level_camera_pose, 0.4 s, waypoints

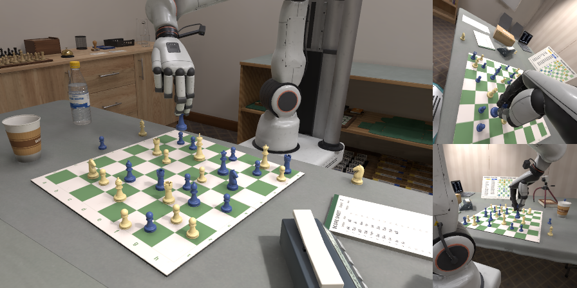R -93 284 950, -1 100 -1, 31 0 -95, 1, tips 21 53 176, 34 73 178, 9 77 178, -14 61 80, -31 59 73. Base. Camera 415, 1 38 92, 100 -2 0
R477571487499600499531500405001t500500500i500500500m500500500r500500500l500500500 B500500500

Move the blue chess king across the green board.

R491574499500600500534500406000t501507498i499496498m500496498r500501499l501500500
